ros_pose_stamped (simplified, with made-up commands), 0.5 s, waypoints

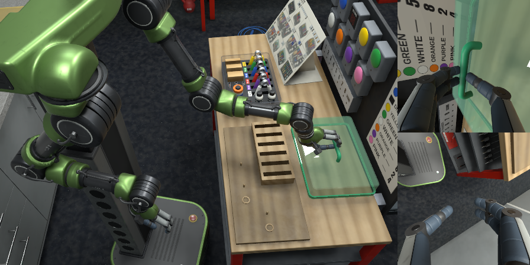R 171 -225 957, 35 -2 -94, 94 -4 35, 40, tips 0 -29 145, 12 28 146, -12 28 146. L 736 212 972, 82 22 -53, -51 -14 -85, 8, tips 0 12 145, 12 -13 146, -12 -13 147. Base. Camera 468 -673 2077, -18 60 -78, 98 21 -6
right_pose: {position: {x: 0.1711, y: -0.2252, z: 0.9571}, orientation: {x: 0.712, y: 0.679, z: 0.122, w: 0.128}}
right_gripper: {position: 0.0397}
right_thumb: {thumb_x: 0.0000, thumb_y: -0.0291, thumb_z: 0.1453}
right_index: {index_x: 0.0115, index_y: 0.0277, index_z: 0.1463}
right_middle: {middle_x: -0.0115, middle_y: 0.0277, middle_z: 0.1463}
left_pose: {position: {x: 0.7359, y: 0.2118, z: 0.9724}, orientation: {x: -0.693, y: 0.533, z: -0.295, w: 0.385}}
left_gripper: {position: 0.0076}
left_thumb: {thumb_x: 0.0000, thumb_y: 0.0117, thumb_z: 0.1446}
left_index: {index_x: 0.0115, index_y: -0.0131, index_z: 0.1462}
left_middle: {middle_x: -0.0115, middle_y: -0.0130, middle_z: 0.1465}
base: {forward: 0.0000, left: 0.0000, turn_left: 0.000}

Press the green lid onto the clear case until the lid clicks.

right_pose: {position: {x: 0.1705, y: -0.2253, z: 0.9571}, orientation: {x: 0.712, y: 0.679, z: 0.122, w: 0.128}}
right_gripper: {position: 0.0398}
right_thumb: {thumb_x: 0.0000, thumb_y: -0.0289, thumb_z: 0.1449}
right_index: {index_x: 0.0115, index_y: 0.0280, index_z: 0.1464}
right_middle: {middle_x: -0.0115, middle_y: 0.0280, middle_z: 0.1464}
left_pose: {position: {x: 0.6366, y: 0.2592, z: 1.0696}, orientation: {x: -0.693, y: 0.532, z: -0.295, w: 0.386}}
left_gripper: {position: 0.0000}
left_thumb: {thumb_x: 0.0000, thumb_y: -0.0100, thumb_z: 0.1339}
left_index: {index_x: 0.0115, index_y: 0.0038, index_z: 0.1381}
left_middle: {middle_x: -0.0115, middle_y: 0.0051, middle_z: 0.1381}
base: {forward: 0.0000, left: -0.0001, turn_left: 0.000}
